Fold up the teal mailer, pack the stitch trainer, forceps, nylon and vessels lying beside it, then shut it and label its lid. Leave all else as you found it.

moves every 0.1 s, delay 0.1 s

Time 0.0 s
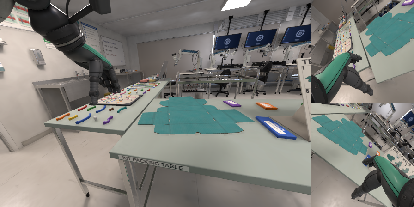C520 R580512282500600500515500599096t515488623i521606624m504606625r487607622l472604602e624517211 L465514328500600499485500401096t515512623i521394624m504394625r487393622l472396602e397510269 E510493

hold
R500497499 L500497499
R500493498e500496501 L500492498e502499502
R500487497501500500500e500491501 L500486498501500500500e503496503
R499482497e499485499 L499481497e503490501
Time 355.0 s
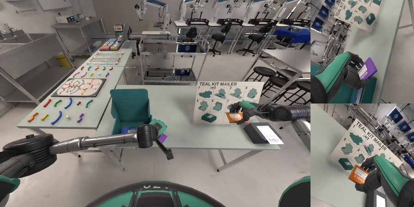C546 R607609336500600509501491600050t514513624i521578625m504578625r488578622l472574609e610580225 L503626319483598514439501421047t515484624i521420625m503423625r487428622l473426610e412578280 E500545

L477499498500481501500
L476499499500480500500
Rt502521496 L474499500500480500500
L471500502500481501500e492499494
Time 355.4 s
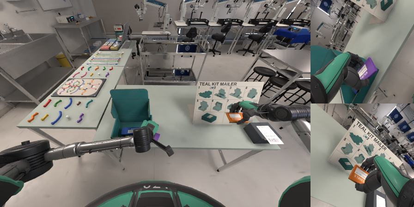C546 R607609336500600509501491600050t514513624i521578625m504578625r488578622l472574609e610580225 L494626318480598508463500407047t515484624i521420625m503423625r487428622l473426610e410580276 E500545

L468499505500481501500e489496495
L462499511500482500500
L457500518500483500500
L459502528500487501500
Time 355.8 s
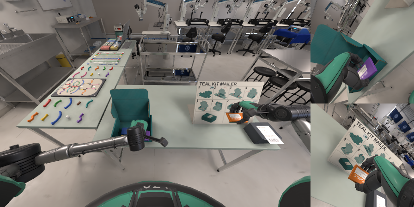C546 R607609336500600509501491600050t515513624i521578625m504578625r488578622l472574609e610580225 L480626319478598503489500401047t515484624i521420625m503423625r487428622l473426610e405579273 E500545

L468506534500492501500
L482513536500496500500
L492521534
L499528525e510504507
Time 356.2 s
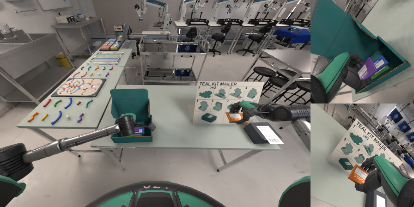C546 R607609336501600509501491600050t515513624i521578625m504578625r488578622l472574609e611580225 L467628332478597499503500400047t515484624i521420625m503423625r487428622l473426610e401576272 E500545

L501532515
L501531507
L500527502
L500522500
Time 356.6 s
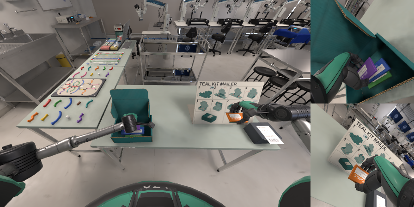C546 R607609336501600509501491600050t515513624i521578625m504578625r488578622l472574609e610580225 L467641340478597499504500400047t515484624i521420625m503423625r487428622l473426610e405579273 E500545

L501517500
L501510500t502480497i499514498m501507499
hold
hold
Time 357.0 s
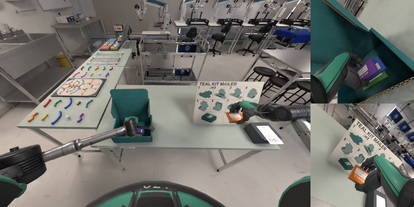C546 R607609336500600509501491600050t515513624i521578625m504578625r488578622l472574609e610580225 L467648340478598500503500400047t515484624i521420625m503424625r487428622l473426610e407581273 E500545

L500500500
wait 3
Lt501482497i500511498m501506498
Lt500493499i500505499m500503499
Lt500501500i500499500m500499500
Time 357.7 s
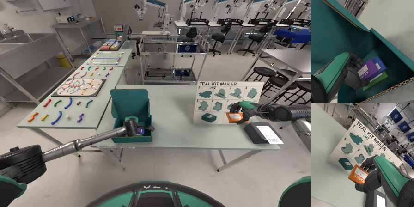C546 R607609336500600509501491600050t515513624i521578625m504578625r488578622l472574609e610580225 L467648340478598500503501400047t515484624i520421625m504424625r487428622l473426610e407581273 E500545

Lt500501500i500499500r500499500l500499500
Lt500501500i500498500m500498500r500497500l500497500
Lt500502500i500498500m500497500r500496500l500496500
Lt500505500i500496500m500494500r500494500l500494500
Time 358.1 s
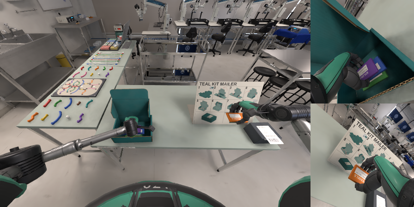C546 R607609336500600509501491600050t515513624i521578625m504578625r488578622l472574609e610580225 L467648340478598500503500400051t515487624i521418625m504423625r487426622l473424610e406581273 E500545

Lt500510500i500491500m500487500r500486500l500489500
Lt500507500i500493500
Li500497500m500494500
Ll500496499
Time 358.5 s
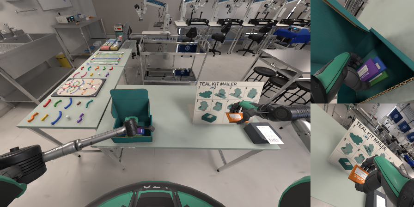C546 R607609336500600509501491600050t515513624i521578625m504578625r488578622l472574609e610580225 L467648340478598499503500400069t515495624i521410625m504410625r487413622l473412610e407581272 E500545

Lm500501500
L500499500
L500493500
L499485499
L499476498
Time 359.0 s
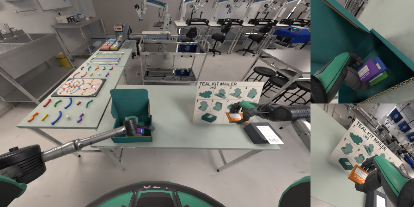C546 R607609336500600509501491600050t515513624i521578625m504578625r488578622l472574609e610580225 L467646340478598500503500400069t515495624i521411625m504411625r487412622l472409609e406581272 E500545

L500470495
L501468493
L500470492
L500480494
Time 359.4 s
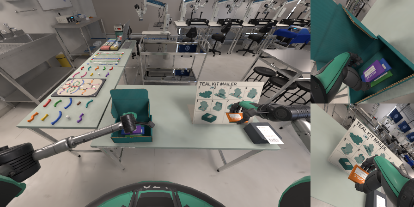C546 R607609336500600509501491600050t515513624i521578625m504578625r488578622l472574609e610580225 L467634338478598500503501400069t515495624i521411625m504411625r487412622l472409609e403578273 E500545

hold
L500499500
hold
hold
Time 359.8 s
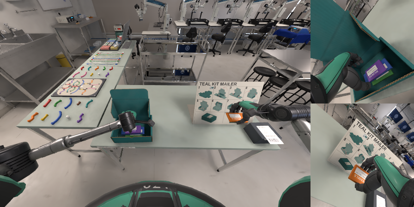C546 R607609336500600509501491600050t515513624i521578625m504578625r488578622l472574609e610580225 L467630337478598500503500400069t515495624i521411625m504411625r487412622l472409609e402577273 E500545

Le503507495
Le509518485
Le514526478
Le518528475
